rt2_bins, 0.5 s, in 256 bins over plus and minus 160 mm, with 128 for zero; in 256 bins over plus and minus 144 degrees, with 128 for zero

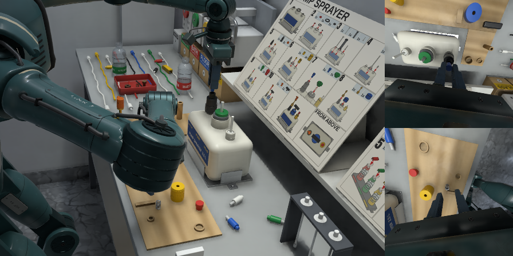R 355 -183 69, 0 0 -100, -92 -38 0, 30. L 577 43 209, 0 1 -100, 13 99 1, 15. Base. Camera 119 -933 689, 33 80 -50, 94 -35 7

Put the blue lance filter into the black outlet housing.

0 128 128 128 128 128 128 186 128 128 118 128 128 128 234 128 128 128
